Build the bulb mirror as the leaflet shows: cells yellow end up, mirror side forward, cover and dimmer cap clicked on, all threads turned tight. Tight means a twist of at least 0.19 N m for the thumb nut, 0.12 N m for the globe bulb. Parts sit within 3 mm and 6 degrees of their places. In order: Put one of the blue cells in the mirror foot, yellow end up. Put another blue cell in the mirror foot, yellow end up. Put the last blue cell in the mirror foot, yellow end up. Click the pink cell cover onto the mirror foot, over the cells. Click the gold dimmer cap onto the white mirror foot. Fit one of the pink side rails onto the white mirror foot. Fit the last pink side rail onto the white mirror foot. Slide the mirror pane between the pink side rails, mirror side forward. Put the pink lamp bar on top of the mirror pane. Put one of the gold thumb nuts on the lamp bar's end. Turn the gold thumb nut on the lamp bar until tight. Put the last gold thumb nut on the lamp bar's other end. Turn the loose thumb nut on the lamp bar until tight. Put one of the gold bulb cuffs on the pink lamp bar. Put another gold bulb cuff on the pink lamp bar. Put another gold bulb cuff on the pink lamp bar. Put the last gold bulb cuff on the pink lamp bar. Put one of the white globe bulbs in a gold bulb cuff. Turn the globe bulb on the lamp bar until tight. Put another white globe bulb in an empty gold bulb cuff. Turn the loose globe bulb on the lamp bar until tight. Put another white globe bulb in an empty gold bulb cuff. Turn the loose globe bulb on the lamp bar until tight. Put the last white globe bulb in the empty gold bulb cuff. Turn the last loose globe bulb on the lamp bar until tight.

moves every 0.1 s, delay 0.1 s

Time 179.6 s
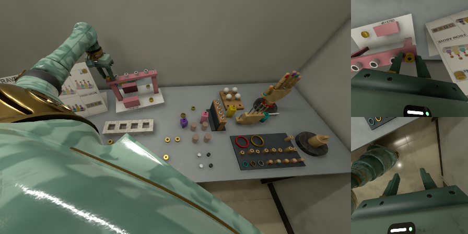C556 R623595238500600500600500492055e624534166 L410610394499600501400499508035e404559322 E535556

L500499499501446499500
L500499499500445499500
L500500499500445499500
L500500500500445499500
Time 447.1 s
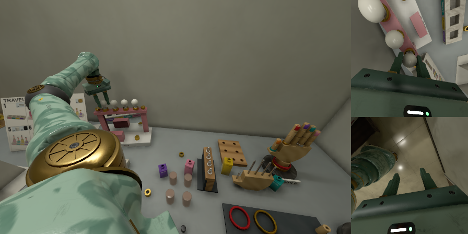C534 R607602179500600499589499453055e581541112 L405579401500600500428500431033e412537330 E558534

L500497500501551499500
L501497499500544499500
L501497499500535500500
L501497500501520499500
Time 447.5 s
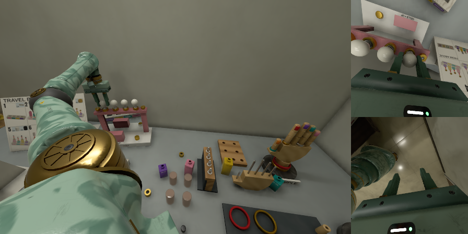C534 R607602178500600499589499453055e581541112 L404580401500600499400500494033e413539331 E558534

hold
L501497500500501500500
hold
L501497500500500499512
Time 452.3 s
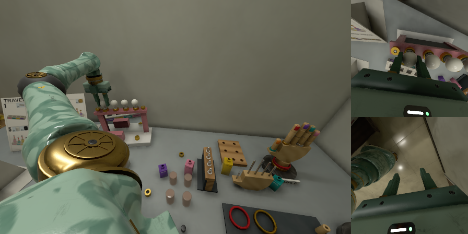C534 R607603179500600499589499453055e581541112 L404579401499600498599501490034e413528330 E558534

L501498500501552499500
L502498500501539499500
L502498500500526499500
L502498500500520499500
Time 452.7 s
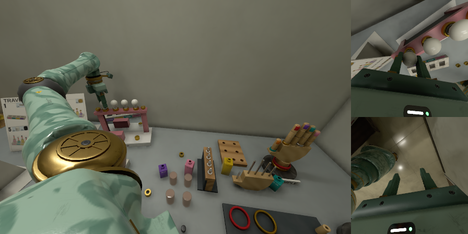C534 R607603179500600499589499453055e581541112 L404580401498600500572501430034e412531329 E558534

L502498500500518500500
L502498499500518500500
L501498499500521499500
L501497500500534499500
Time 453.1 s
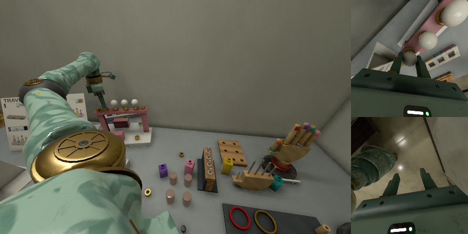C534 R607603179500600499589499453055e581541112 L404580401498600500549501413034e412533329 E558534

L502497500501545500500
L502497499501544499500
L502497499501537499500
L501497499501530500500
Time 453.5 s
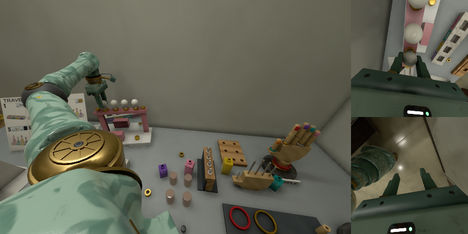C534 R607603178500600499589499453055e581541112 L404580401499600501490501400034e412535329 E558534

L501497499501523500500
L501497499501515499500
L501497499500510499500
L501497499500507500500
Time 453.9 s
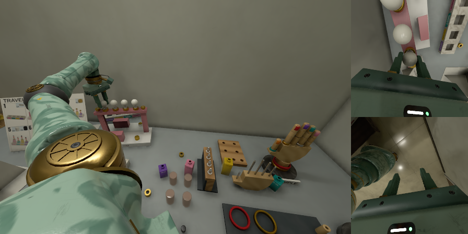C534 R607603179500600499589499453055e581541112 L404580401499600501461500408034e412536330 E558534

L501497499501507500500
L500497499500507500500
L500497499500507500500
L500497499501507500500
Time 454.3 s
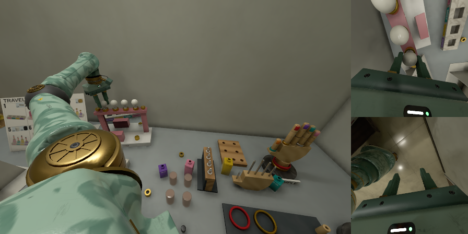C534 R607603179500600499589499453055e581541112 L404580401499600501451500413034e412537330 E558534

L500499499500499500500
hold
hold
hold
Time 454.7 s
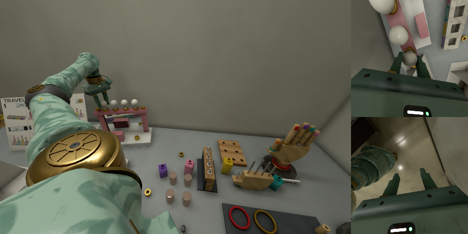C534 R607603179500600499589499453055e581541112 L404580402499600501450500413034e412537330 E558534

hold
L500499499500507500500
L500499499500513500500
L500499499500510500500
L500499499500504500500
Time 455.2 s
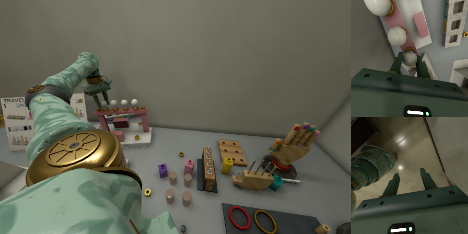C534 R607603179500600499589499453055e581541112 L404580402499600501442500418034e412537330 E558534

hold
hold
L500499499500501500512
hold
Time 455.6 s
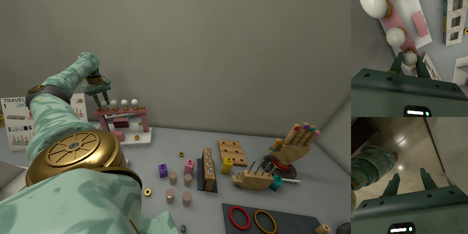C534 R607603179500600499589499453055e581541112 L404580402499600501440500420034e412537330 E558534

hold
hold
L499495500
L499487500
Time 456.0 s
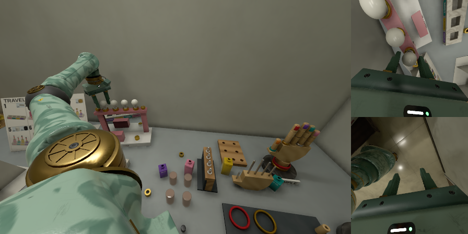C534 R607603179500600499589499453055e581541112 L404579402499600501439500421046e412537330 E558534

L500481499
L501478499
L499475495
L498473487
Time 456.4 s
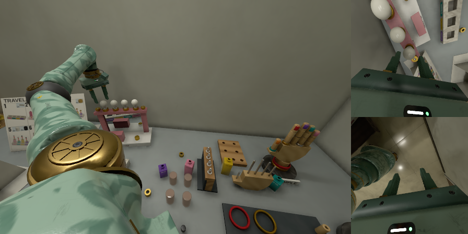C534 R607603179500600499589499453055e581541112 L404571401499600501439501421046e413535331 E558534

L495478474
L493487460
L492494454e471498457
L493497456e476500459
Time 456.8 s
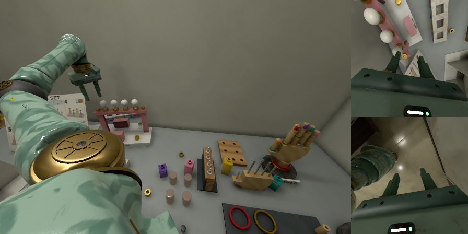C534 R607603179500600499589499453055e581541112 L401563388498600502439500421046e406531321 E558534

L495499465e483499466
L497499475e490497477
L498500485
L499500494
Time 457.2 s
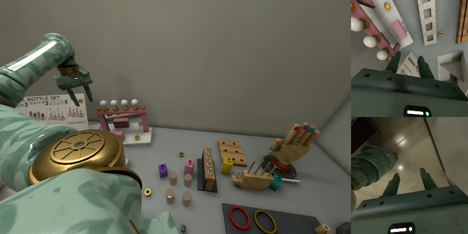C534 R607603179500600499589499453055e581541112 L400562375499600502439501421046e398531307 E558534

hold
hold
hold
hold
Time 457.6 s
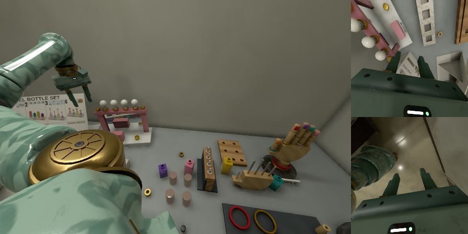C534 R607603179500600499589499453055e581541112 L399562374499600501439500421046e397530305 E558534

hold
hold
hold
hold
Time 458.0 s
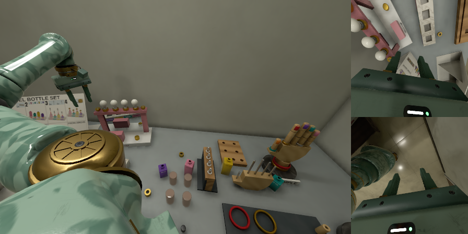C534 R607603179500600499589499453055e581541112 L399562374499600501439500421046e397530306 E558534

hold
hold
hold
hold
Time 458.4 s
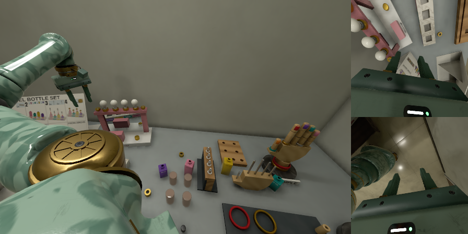C534 R607603179500600499589499453055e581541112 L399562374499600501439500421046e397530306 E558534

done
